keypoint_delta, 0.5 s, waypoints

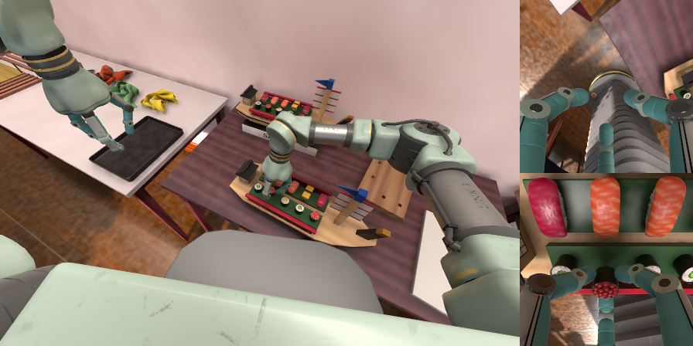R 41 552 325, -10 98 -16, 49 -9 -87, 25, tips 0 -22 146, 18 9 146, -17 10 146. L -331 304 322, 1 100 0, 52 0 85, 46, tips 0 31 146, 27 -16 147, -27 -16 147. Base. Camera 662, 0 81 59, 100 0 0

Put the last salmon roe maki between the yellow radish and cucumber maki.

R502524501507499487492502513t500502500i498499499m501498500 L500500500502500504498500496t500500500i500500500m500500500 B500500500
